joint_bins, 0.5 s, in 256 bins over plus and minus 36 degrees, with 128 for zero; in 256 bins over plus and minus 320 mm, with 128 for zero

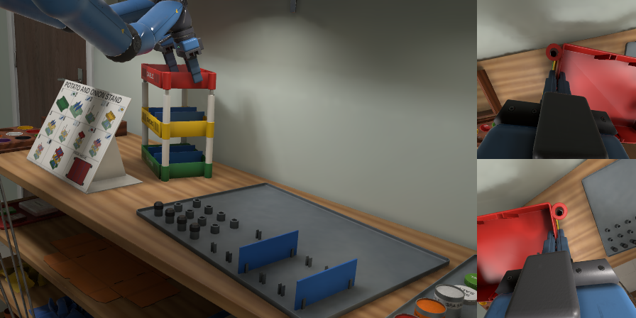R joints -26 57 57 -16 -100 43, 714 27 320, 31 -14 -94, -38 -93 2, 7. L joints 6 65 39 10 -87 -27, 807 252 316, 31 -15 -94, -38 -92 2, 7. Torso joints 801. Base. Camera -376 -1190 527, 70 66 -27, 69 -72 6

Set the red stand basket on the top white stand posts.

128 125 127 128 132 129 0 128 125 128 128 132 127 1 128 128 128 128
